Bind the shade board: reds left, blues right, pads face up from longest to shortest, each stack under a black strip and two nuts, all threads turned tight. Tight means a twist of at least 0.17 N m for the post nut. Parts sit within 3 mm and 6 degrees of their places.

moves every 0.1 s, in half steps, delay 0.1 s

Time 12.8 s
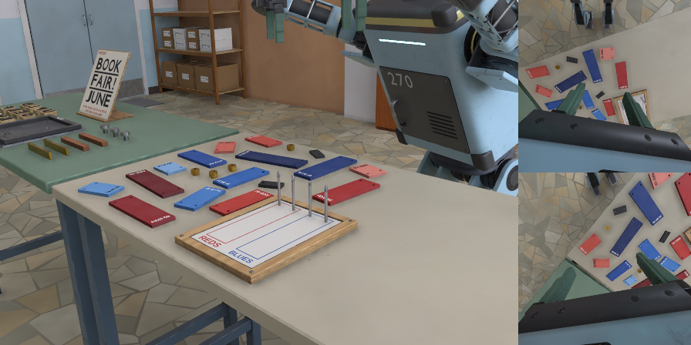C519 R504530606500600500493500400110e510502677 L543522551501600500504500400068e587493491

R417508520498586501500e506492513 L405528563501564502500e442496575
R417516520499586503500e499504506 L411550562499560503500e433526569
R418532518501588502500e495512503 L425576553501552502500e441546552
R420550517501586502500e494518502 L438592544501542502500e450554536
R429572516501576502500e491528504 L452604532501532502500e459556525
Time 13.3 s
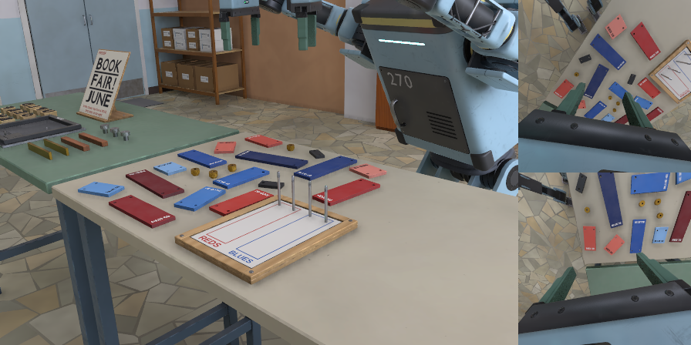C519 R483537611500600500427501432110e510503679 L523538565500600500460500408068e571500508

R440590514501564502500e491532508 L462612526501526502500
R456604510501548502500 L470616520501520502500
R470608508498534501500 L478618517501516502500
R482606505498520501500 L483618511500510500500
R492600503500512500500 L488616508500508500500
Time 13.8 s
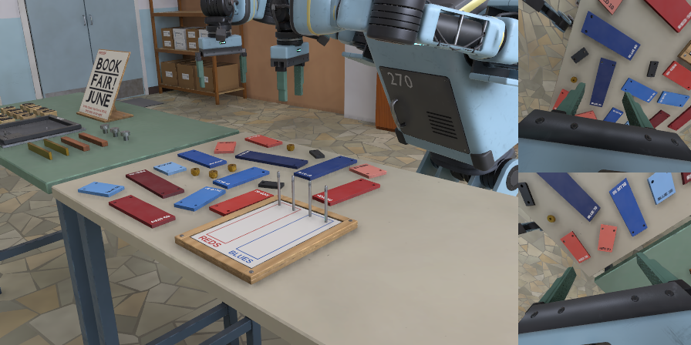C519 R472567613501600500405501469110e507514681 L515573570500600500443500418068e564518511

R498576501 L493612507
R498548501 L495606503501502502500
R500522500 L497582502
L500552500
L500526500
